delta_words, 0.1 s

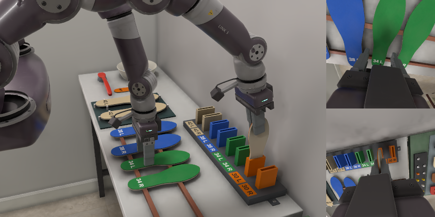R 243 423 717, 24 97 8, 33 0 -94, 9. L -51 553 782, 0 100 0, 33 0 -94, 64. Base. Camera 598, 0 46 89, 100 0 0

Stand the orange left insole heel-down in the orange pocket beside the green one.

R down 3 close 9 L right 0 B500500500
